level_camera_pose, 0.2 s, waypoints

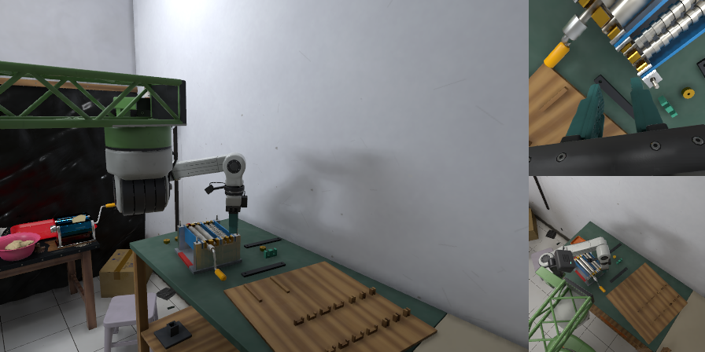R -93 412 1049, 0 100 0, -3 0 100, 34. Base. Camera 569, 1 21 98, 100 -4 0
R477603512500600500497500600034 B500500500

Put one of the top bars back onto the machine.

R486609509501600500471500596034
